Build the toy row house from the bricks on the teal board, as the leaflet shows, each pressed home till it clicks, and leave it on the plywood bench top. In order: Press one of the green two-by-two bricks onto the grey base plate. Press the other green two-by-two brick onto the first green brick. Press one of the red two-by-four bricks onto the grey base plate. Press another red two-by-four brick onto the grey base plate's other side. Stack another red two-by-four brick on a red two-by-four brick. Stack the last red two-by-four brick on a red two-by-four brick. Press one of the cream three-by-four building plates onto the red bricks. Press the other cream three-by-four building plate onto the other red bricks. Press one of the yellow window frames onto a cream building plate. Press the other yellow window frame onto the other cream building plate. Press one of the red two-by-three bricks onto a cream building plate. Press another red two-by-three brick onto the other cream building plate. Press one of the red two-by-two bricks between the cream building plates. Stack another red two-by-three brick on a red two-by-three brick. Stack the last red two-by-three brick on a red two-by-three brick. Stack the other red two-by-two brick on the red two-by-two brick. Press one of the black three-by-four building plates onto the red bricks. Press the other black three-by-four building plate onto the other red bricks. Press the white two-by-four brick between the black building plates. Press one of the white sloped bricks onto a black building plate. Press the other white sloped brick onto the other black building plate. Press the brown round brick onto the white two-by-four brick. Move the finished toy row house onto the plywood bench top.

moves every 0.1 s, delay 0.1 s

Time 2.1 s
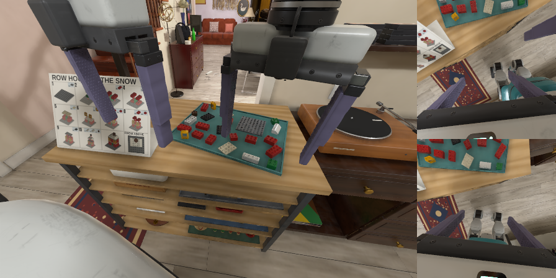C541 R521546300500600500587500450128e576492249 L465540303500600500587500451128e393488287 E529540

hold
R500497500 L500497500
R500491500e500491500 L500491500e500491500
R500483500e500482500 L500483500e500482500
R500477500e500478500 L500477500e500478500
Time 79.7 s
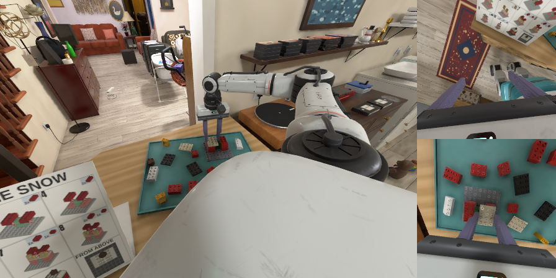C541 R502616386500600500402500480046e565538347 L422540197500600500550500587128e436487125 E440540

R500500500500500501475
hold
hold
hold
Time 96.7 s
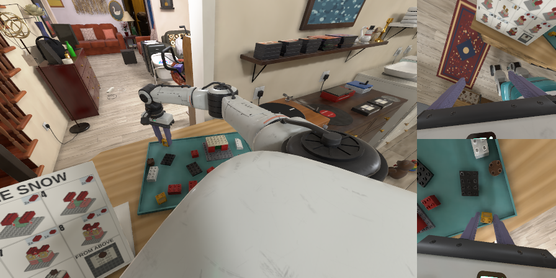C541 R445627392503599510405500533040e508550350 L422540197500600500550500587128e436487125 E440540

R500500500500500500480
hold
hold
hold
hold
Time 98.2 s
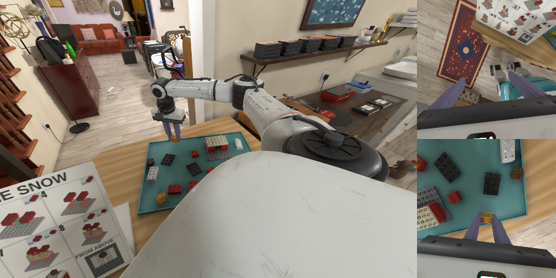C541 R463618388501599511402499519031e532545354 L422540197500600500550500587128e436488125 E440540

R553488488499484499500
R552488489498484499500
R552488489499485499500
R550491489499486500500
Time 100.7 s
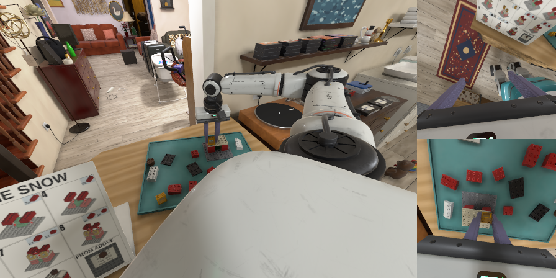C541 R501613380499599510401500483031e571537345 L422540197500600500550500587128e436488125 E440540

R500510500
R501511500
hold
hold
R501510500
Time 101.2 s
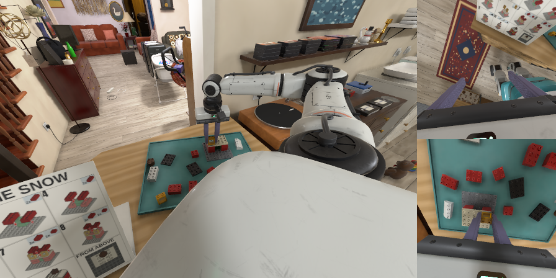C541 R501613381499599511401500483031e570537345 L422540197500600500550500587128e436488125 E440540

R501507500
R501504500
R501502500
R501500500
R501499500
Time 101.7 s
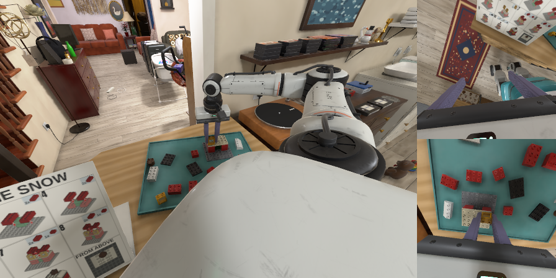C541 R501613380498600510401500483031e571537344 L422540197500600500550500587128e436487125 E440540

R500499500
hold
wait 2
R500499500
hold
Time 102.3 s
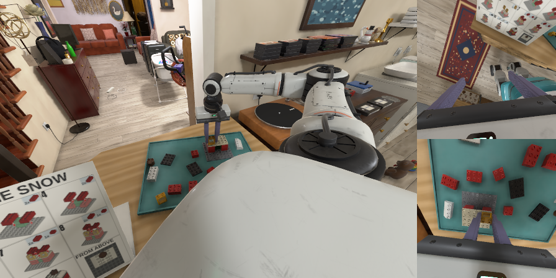C541 R501613380498600510401500483031e571537344 L422540197500600500550500587128e436487125 E440540

R500499499
R499499499501499501500
R499500500
R500501500500500500500
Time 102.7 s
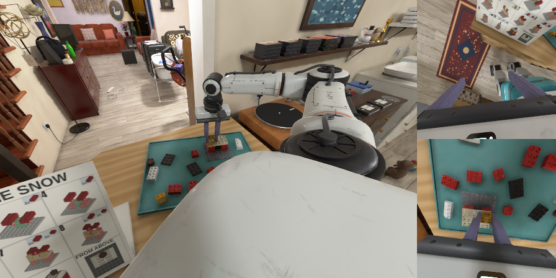C541 R501613380497599511402499482031e571536344 L422540197500600500550500587128e436487125 E440540

R501502501
R500504501
R500505500
R500506499
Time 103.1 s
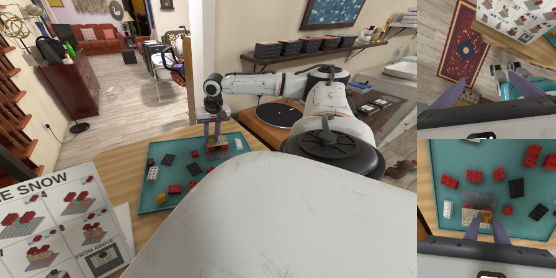C541 R501614380498599510402500482031e571537344 L422540197500600500550500587128e436488125 E440540

R500507500
R500506500
R500506500
hold
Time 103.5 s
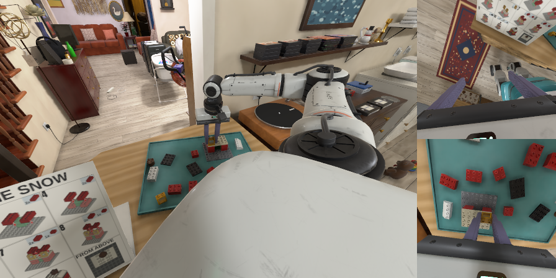C541 R501614380498599511402500482031e571537344 L422540197500600500550500587128e436488125 E440540

hold
R500505500
R500502500
R500499500
R500497500
R500495500
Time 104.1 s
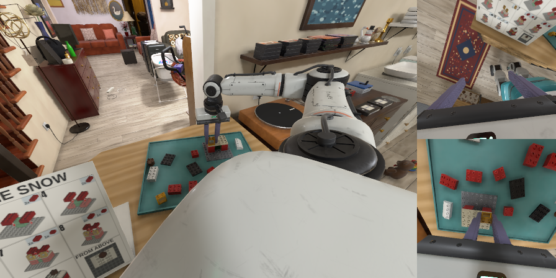C541 R501614380498599510402500482031e571536344 L422540197500600500550500587128e436487124 E440540

hold
R499498500
hold
R500499500
hold
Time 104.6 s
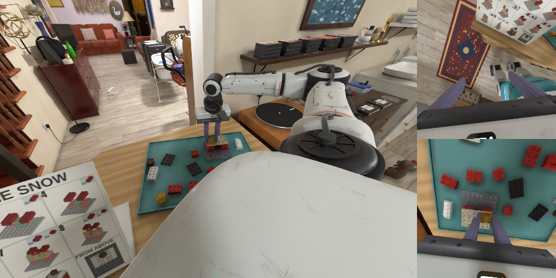C541 R501613380498599510402500482031e571536344 L422540197500600500550500587128e436487125 E440540

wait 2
R500502500
R500504500500500500510
R500503500500500500506
R500501500
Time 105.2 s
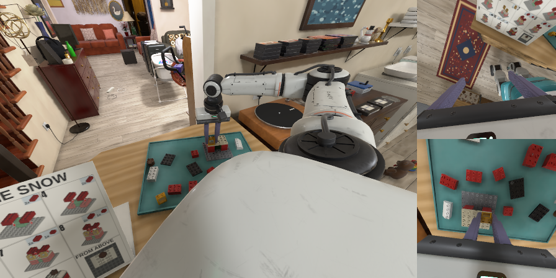C541 R501614380498599510402499482031e571536344 L422540197500600500550500587128e436487125 E440540

hold
hold
hold
R500499500
R500492500
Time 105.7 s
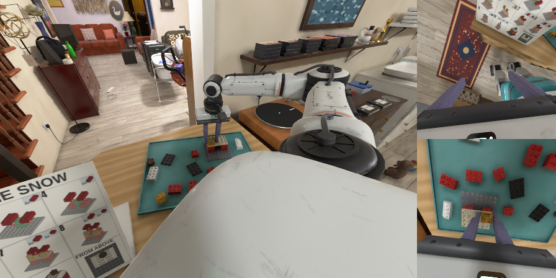C541 R501614380498599510402500482037e571536344 L422540197500600500550500587128e436488125 E440540

R500483499499500500500
R499474498498500499500
R497471495498500499503
R489478484498499500500
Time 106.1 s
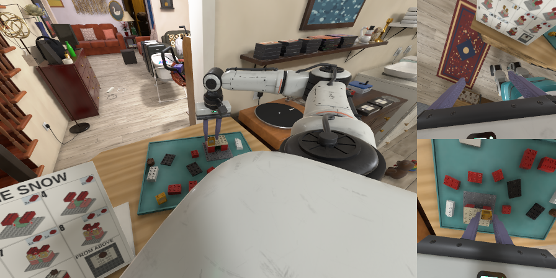C541 R501605379498600509402500482037e571536344 L422540197500600500550500587128e436488125 E440540

R479490471498497500500
R471502461499495499500
R468511456498493499500
R466514454498492499500
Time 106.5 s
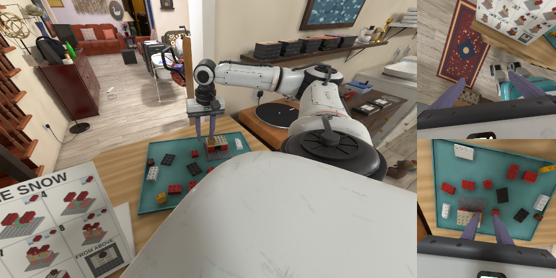C541 R491602366498600506403500477040e564538348 L422540197500600500550500587128e436487125 E440540

R466514453498492500500e469506513
R466514452498491500500e465505512
R465513453498490500500
R466513453498491499500
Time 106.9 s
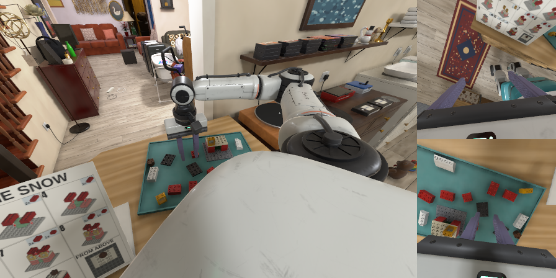C541 R475609345499600504407500464040e548541353 L422540197500600500550500587128e436488125 E440540

R467513454498491499500
R468514455498492500500
R470513459498493500500
R478510469498495500500
